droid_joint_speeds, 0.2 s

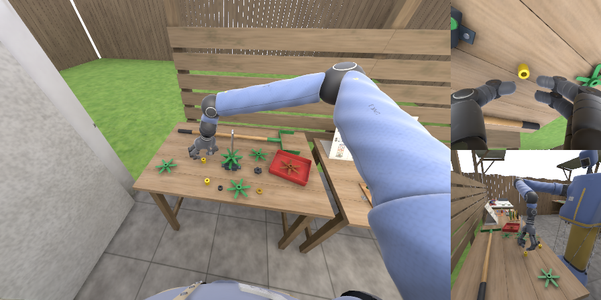R joints 96 15 -106 103 -61 -11 65, 754 145 63, 24 23 -94, -38 92 13, 33, tips 0 -29 159, 15 27 160, -15 27 160. Torso joints 623. Base. Head 1 43. Camera 140 -1 684, 73 2 -69, 2 -100 0

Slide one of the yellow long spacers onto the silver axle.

[-0.09, 0.00, -0.04, -0.03, 0.05, -0.07, -0.05, 0.78, 0.000, 0.000, 0.000, 0.000, 0.000, 0.000, 0.000, 0.000, 0.000, 0.000, 0.000, 0.000, 0.00, 0.00, 0.00]
